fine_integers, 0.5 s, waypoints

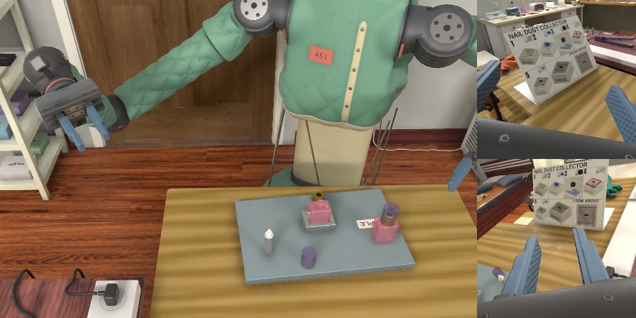R 756 -337 333, 57 80 -19, 81 -58 -6, 35. L 637 328 303, 92 -38 -7, -39 -88 -29, 110. Camera 1243 114 841, -69 -25 -68, -33 94 -1
75579,-33685,33285,-18316,-8799,-14695,3465,63671,32773,30287,21180,-7561,20905,11000

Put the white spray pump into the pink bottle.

70978,-23653,29603,-21841,-6504,-14425,3465,63699,32817,30242,21176,-7564,20912,11000
